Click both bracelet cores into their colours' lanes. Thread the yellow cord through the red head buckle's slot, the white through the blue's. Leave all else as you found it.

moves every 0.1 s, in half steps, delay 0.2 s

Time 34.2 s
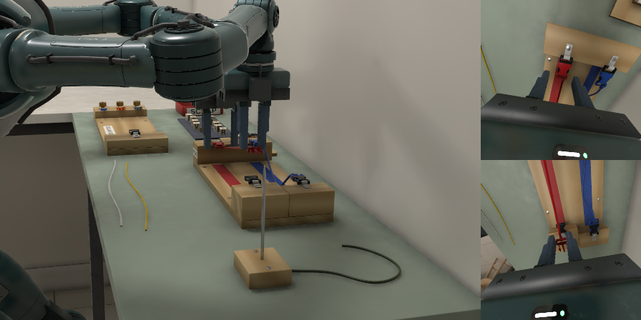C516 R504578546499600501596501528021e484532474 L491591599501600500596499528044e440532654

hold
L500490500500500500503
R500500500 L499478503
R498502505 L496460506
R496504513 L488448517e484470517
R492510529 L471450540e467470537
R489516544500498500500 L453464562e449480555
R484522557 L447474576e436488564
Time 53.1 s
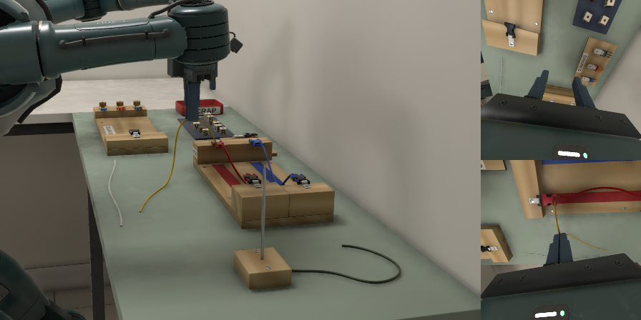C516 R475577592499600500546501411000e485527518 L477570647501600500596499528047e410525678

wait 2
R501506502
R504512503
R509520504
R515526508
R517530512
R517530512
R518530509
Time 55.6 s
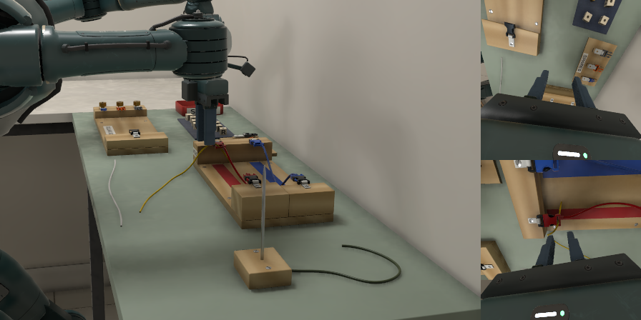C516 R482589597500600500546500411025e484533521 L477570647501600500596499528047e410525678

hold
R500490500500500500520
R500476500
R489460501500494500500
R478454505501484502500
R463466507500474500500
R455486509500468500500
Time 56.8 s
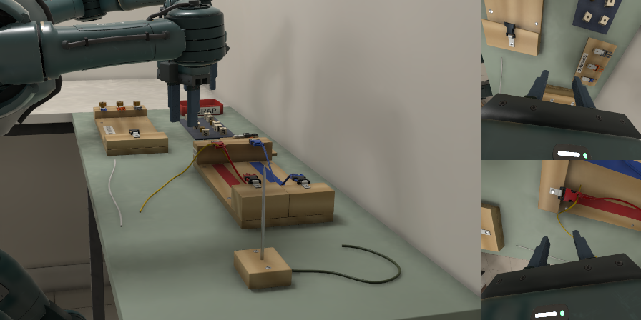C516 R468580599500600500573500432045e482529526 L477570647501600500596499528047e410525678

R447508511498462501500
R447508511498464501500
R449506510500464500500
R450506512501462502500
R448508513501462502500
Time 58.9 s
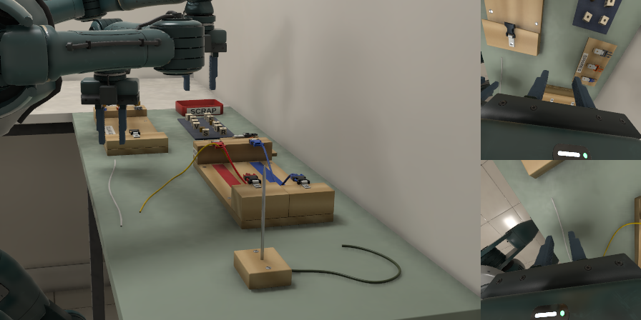C516 R434594604500600500600500507020e475536540 L477570647501600500596499528047e410525678

R501542479
R501536488502500499500
R502526495
R501518497
R500508500
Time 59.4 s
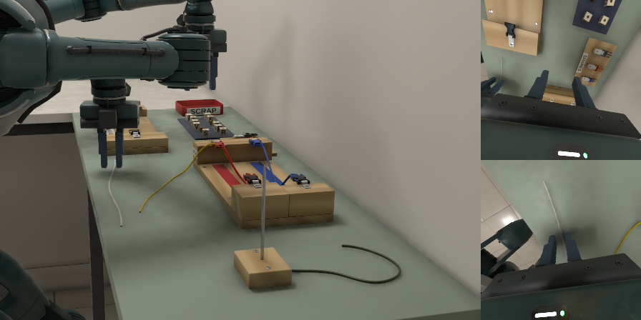C516 R434605599500600501600500507018e477541537 L477570647501600500596499528047e409525678

hold
R501502502500500500482
hold
hold
R503500501500500500500
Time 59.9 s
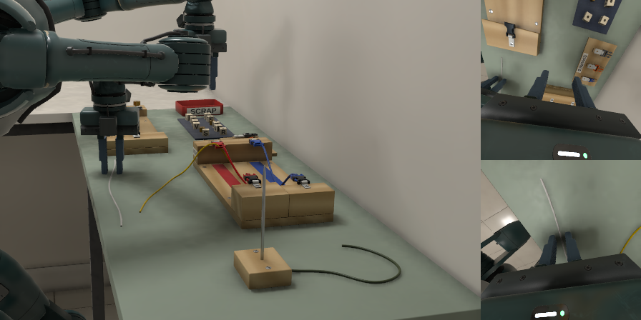C516 R434606599499600501600500507012e477541537 L477570647501600500596499528047e409525678

hold
hold
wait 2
R502498499
R506490499500504500500
R511482499500508500500
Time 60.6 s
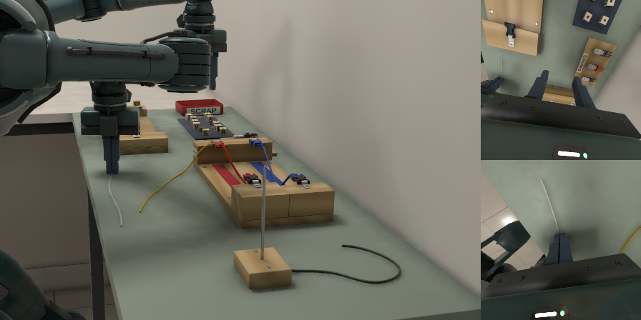C516 R435606599499600501600500507001e477541537 L477570647501600500596499528047e410525678

R520468499500512500500
R529456499500514500500
R538442501500520500500
R545430500500526500500
R549424500500528500500e510472479
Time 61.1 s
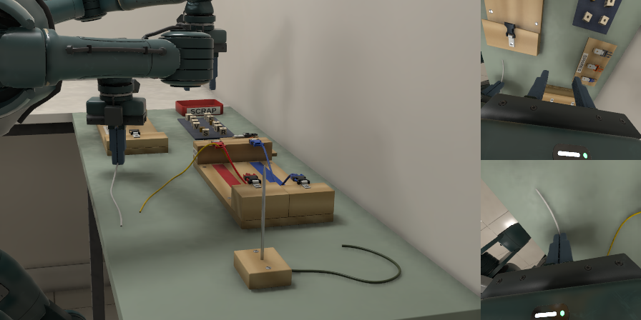C516 R440598599500600501600500497001e479536534 L477570647501600500596499528047e410525678

R554424500500530500500e508470480
R555428499498532501500
R557434498498534501500
R558446500500534500500
R560456499500536500500
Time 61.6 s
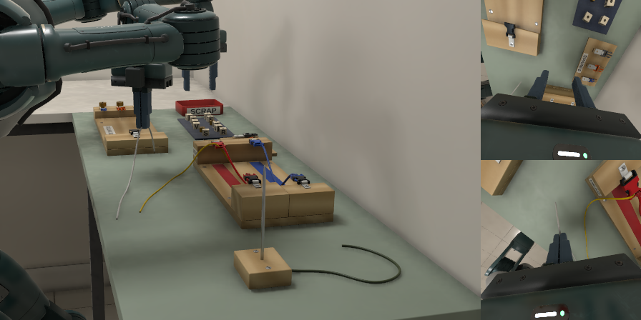C516 R454579599499600500595501470001e481528528 L477570647501600500596499528047e410526678

R560468499500536500500
R560478499500536500500
R560488499500538500500
R558492500500538500500
R558496500500536500500
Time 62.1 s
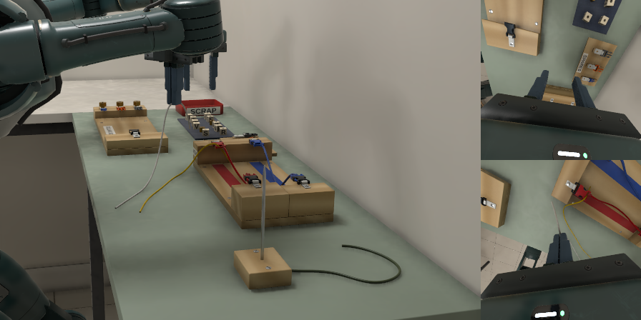C516 R469569599499600500580501441001e482523525 L477570647501600500596499528047e410526678

R557498498499534498500
R557502498499534498500
R557504498500530500500
R552508501500524500500
R545510500500518500500
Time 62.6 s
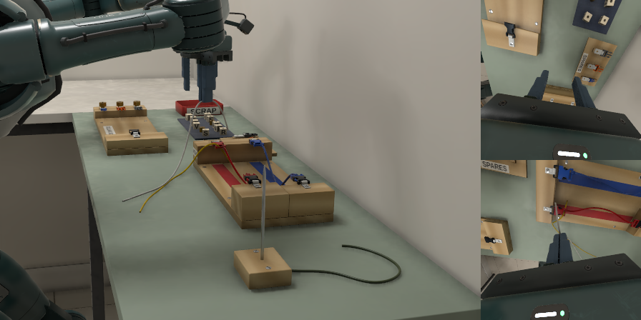C516 R485569599499600500557500418001e482523524 L477570647501600500596499528047e410526678

R533510499500512500500
R524508499
R513506500501502497500
hold
R500500500500502500500
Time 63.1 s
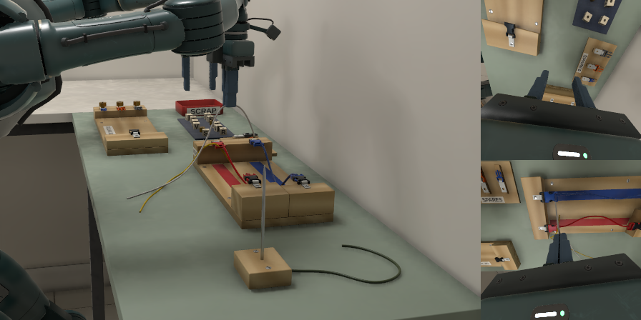C516 R494571598499600500547501412001e482524525 L477570647501600500596499528047e410526678

R500500500
hold
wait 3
R500502500
R500504500
R502506499
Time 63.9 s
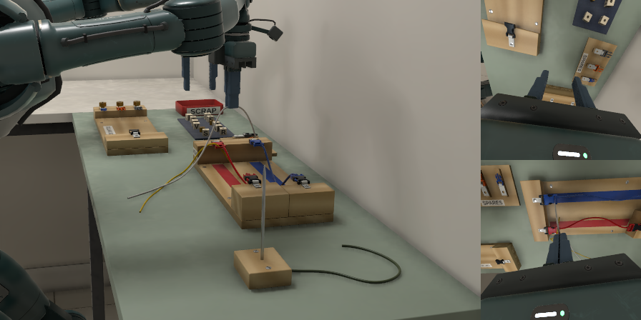C516 R495571599499600500546500411001e482524525 L477570647501600500596499528047e410526678

R502506499
R502506499
R500504500
hold
hold
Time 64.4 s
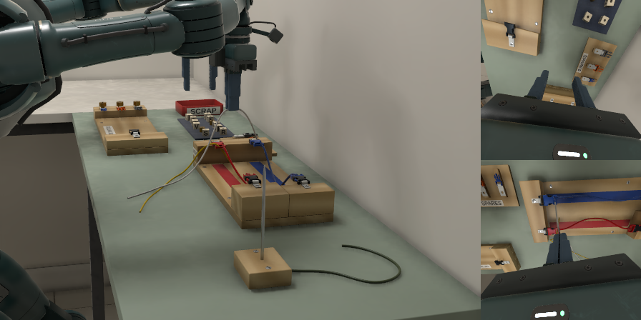C516 R495573598499600500546500411001e482525524 L477570647501600500596499528047e410526678

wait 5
R500502500
hold
R500506500
R502508499
R502512499
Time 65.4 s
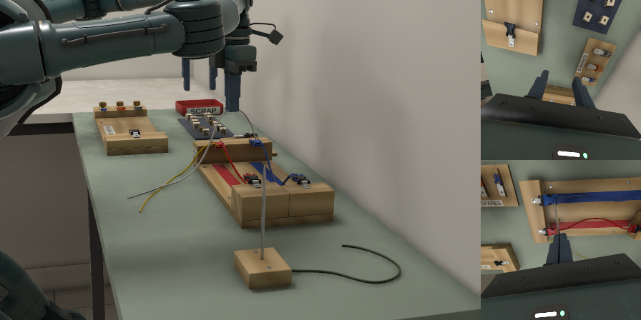C516 R495573598499600500546500411001e482525524 L477570647501600500596499528047e410526678

R500512500
R498512501
R498510501
R500506500
hold
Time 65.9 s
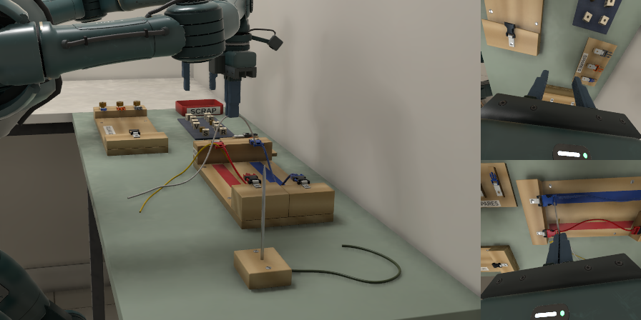C516 R495576598499600500546500411001e483527524 L477570647501600500596499528047e410526678

R500502500
hold
hold
hold
R503504501
R504512503
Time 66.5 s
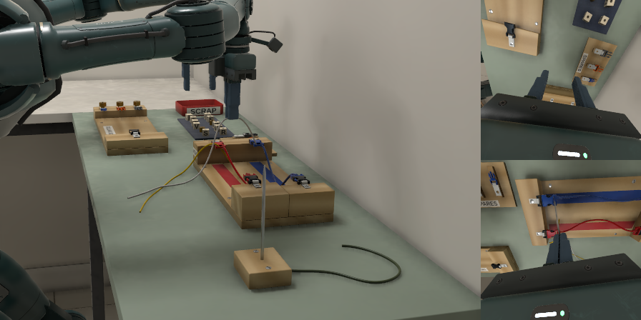C516 R495577598499600500546501411001e483527524 L477570647501600500596499528047e410526678

R507520505
R513526509
R519528511
R519530511
R516530510
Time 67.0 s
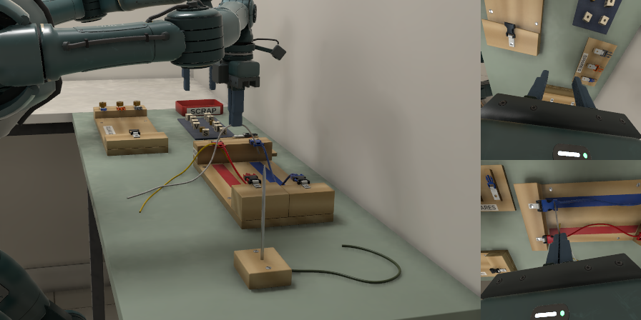C516 R497582600499600500546500411001e482530527 L477570647501600500596499528047e410526678

R516528510
R513522507
R509516504
hold
hold
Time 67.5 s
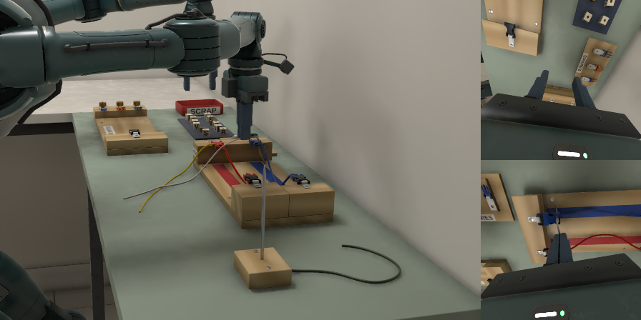C516 R501589602499600500546501411001e481533530 L477570647501600500596499528047e410526678

hold
R500500500
R500500500500500500525
hold
hold
hold
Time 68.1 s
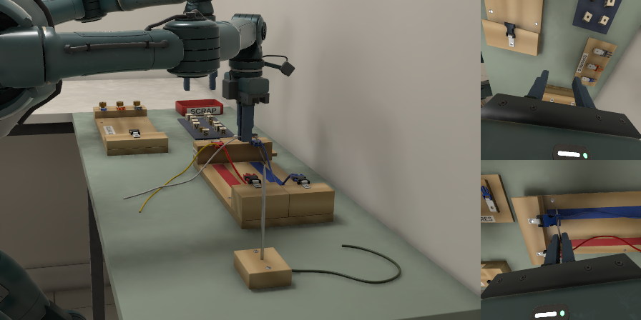C516 R501589602499600500546501411014e481534530 L477570647501600500596499528047e410526678

hold
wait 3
R500492500500500500520
R500480500
R498460501
R493444499
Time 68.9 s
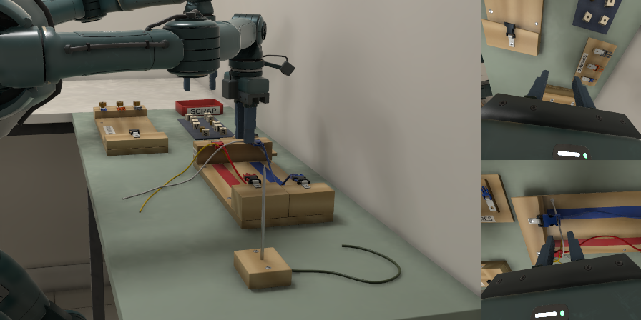C516 R501588602499600500546501411034e481533530 L477570647501600500596499528047e410526678

R479432495
R463430489
R453440488
R455454487
R466472490
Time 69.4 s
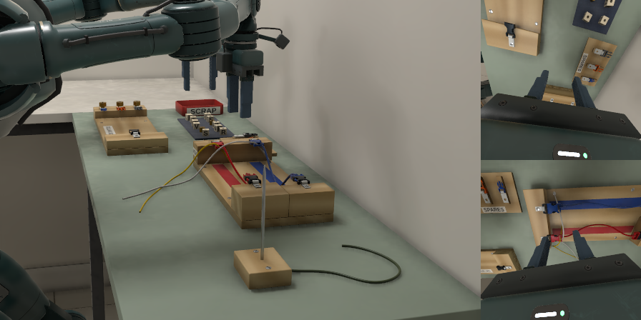C516 R496572601500600500546500411046e481524527 L477570647501600500596499528047e410526678

R478482493
hold
hold
hold
hold
